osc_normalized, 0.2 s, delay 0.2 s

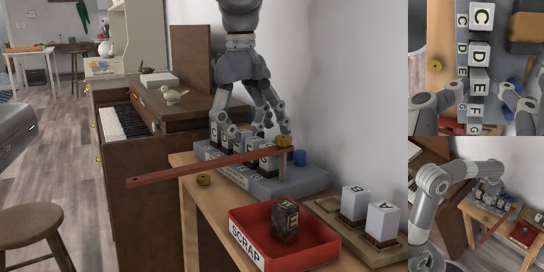R 606 49 900, 0 0 -100, 94 34 0, 22, tips 0 -19 175, 30 98 175, 0 27 180, -30 97 175. Camera 436 -642 1130, 12 94 -32, 99 -14 -4

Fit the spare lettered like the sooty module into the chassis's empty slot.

[0.002, 0.000, -0.036, 0.000, 0.000, 0.000, 0.91, 0.000, 0.000, 0.000, 0.000, 0.000, 0.000, 0.000, 0.000, 0.000, 0.000, 0.000, 0.000]
